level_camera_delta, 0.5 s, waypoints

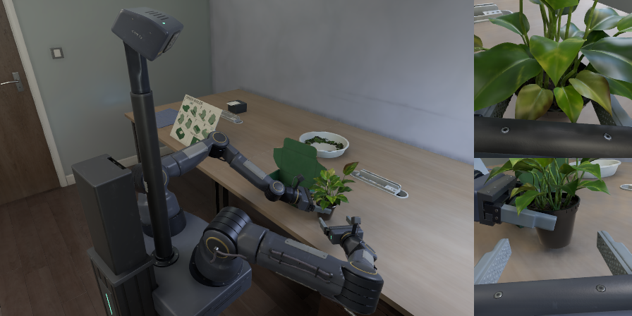R 378 768 945, -9 14 99, 100 -1 10, 100. L 365 766 1048, 95 30 1, 1 0 -100, 85. Base. Camera 848, 0 46 89, 100 0 0

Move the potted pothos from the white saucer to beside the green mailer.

R506517514486493499500 L499520502500500500497 B500500500
